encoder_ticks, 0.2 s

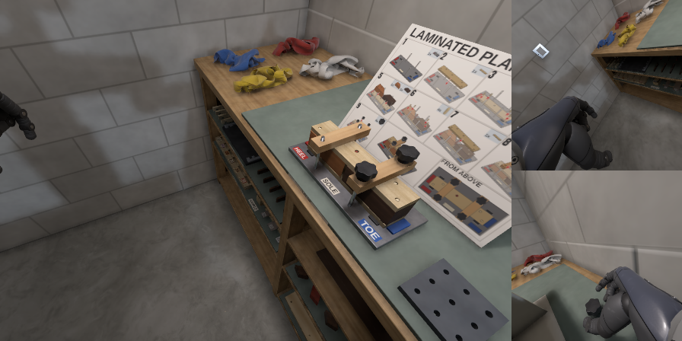R joints 71 80 -74 39 128 -47 -5, 627 -580 69, 54 60 -60, 80 -58 13, 34, tips 15 13 124, 14 80 125, 6 44 74, -10 41 66, -21 39 60. L joints 89 97 -49 103 96 -92 18, 402 382 201, 0 0 -100, -100 0 0, 44, tips 15 -6 124, 15 -87 125, 6 -44 74, -10 -40 66, -21 -39 59. Torso joints 448. Base. Head 0 46. Camera 113 -1 451, 69 0 -72, 0 -100 0
2853,2958,1201,2488,3500,1509,1995,34,15,13,124,14,80,125,6,44,74,-10,41,66,-21,39,60,3062,3149,1490,3220,3136,998,2254,44,15,-6,124,15,-87,125,6,-44,74,-10,-40,66,-21,-39,59,448,0,0,2048,2047,2571

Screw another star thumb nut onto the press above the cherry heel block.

2843,2949,1185,2514,3476,1578,2047,34,15,13,124,14,80,125,6,44,74,-10,41,66,-21,39,60,3062,3149,1490,3220,3136,998,2254,44,15,-6,124,15,-87,126,6,-44,74,-10,-40,65,-21,-39,59,449,0,0,2048,2047,2571
